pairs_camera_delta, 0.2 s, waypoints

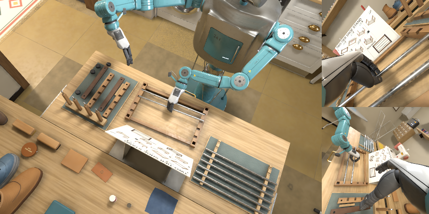R -176 -257 1130, -5 43 90, 53 78 -34, 96, tips 15 -12 123, 21 106 124, 4 106 125. L 56 5 1349, -14 64 75, 36 -67 64, 7, tips 15 -35 124, 21 -57 125, 4 -58 125. Base. Camera 1271, 5 -43 -90

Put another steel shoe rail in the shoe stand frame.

R: position x=+0 y=+0 z=+0 thumb thumb_x=+0 thumb_y=+0 thumb_z=+0 | L: position x=-4 y=+0 z=+3 rotation rx=+0.0 ry=+0.0 rz=+0.1 grip=-7 thumb thumb_x=+1 thumb_y=-11 thumb_z=-3 index index_x=-1 index_y=+8 index_z=-3 middle middle_x=+0 middle_y=+3 middle_z=-1 | base forward=+0 left=+0 turn_left=+0.0
